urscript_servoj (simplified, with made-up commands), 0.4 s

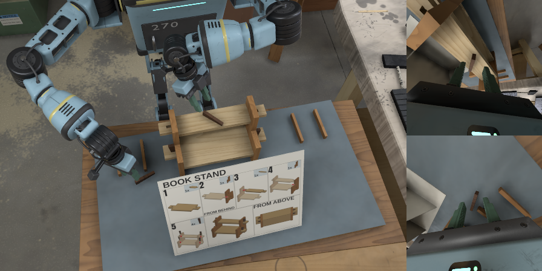R joints 112 46 -105 89 95 -63 80, 564 -253 101, 13 20 -97, -61 -75 -24, 40. L joints 127 7 -96 103 90 -101 -42, 434 15 250, 29 29 -91, -70 71 1, 40. Torso joints 459. Base. Camera 1063 -108 1227, -46 9 -88, 20 98 0
right: servoj([1.9472, 0.8115, -1.8358, 1.5536, 1.6653, -1.0935, 1.3924])
right: rq_move(162)
left: servoj([2.2187, 0.1145, -1.6824, 1.7906, 1.5681, -1.7580, -0.7348])
left: rq_move(162)
set_torso([0.459])
set_base([0.000, 0.000, 0.0000])

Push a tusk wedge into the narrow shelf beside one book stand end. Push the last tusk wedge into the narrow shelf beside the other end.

right: servoj([1.8669, 0.6894, -1.7840, 1.1830, 2.0083, -1.2765, 1.4983])
left: servoj([2.2223, 0.1150, -1.6797, 1.7922, 1.5697, -1.7601, -0.7337])
set_torso([0.458])
